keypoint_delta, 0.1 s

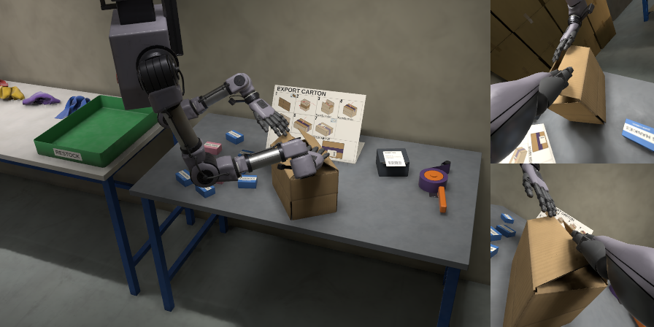R 155 1068 1603, 2 91 41, 36 -39 85, 28, tips 55 104 74, 30 143 97, 5 150 106, -20 144 98, -44 122 85. L 11 1040 1858, 8 99 -7, -71 11 70, 29, tips 56 -104 74, 30 -143 97, 5 -152 104, -20 -145 98, -44 -122 85. Base. Camera 2043, -4 54 84, 100 7 0

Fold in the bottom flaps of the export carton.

R507474502502498504498502496i500500500m500499501r500500500l500500500 L500474500497500503503500497i499500500m500498498r500501500l500500500 B500500500
